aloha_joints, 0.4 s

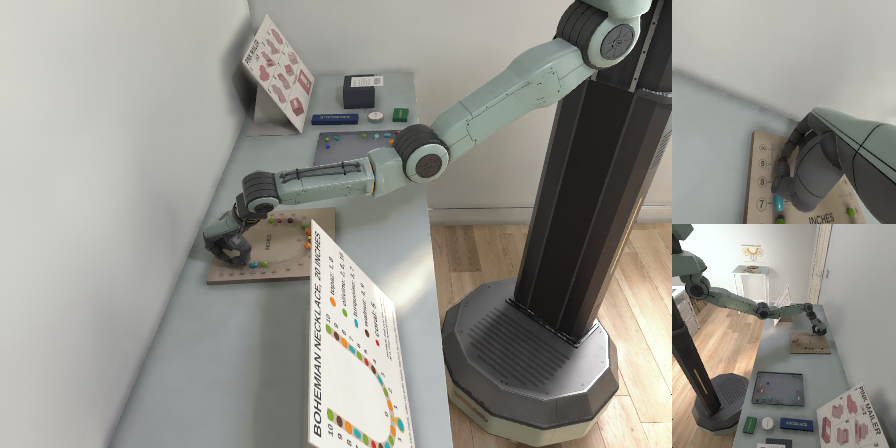R joints 25 56 39 -26 -68 45, 777 -405 28, -1 0 -100, 40 -92 -1, 1, tips 22 40 129, 25 68 131, 8 53 80, -13 50 71. Torso joints 572. Base. Camera 1071 451 859, -44 -62 -65, -77 63 -8
[0.443, 0.975, 0.673, -0.445, -1.181, 0.783, 0.01, 0.022, 0.040, 0.129, 0.025, 0.068, 0.131, 0.008, 0.053, 0.080, -0.013, 0.050, 0.071, 0.572, 0.000, 0.000, 0.000]

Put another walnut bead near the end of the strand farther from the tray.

[0.444, 0.977, 0.621, -0.452, -1.127, 0.808, 0.02, 0.022, 0.039, 0.129, 0.025, 0.069, 0.131, 0.008, 0.053, 0.080, -0.013, 0.051, 0.071, 0.572, 0.000, 0.000, 0.000]
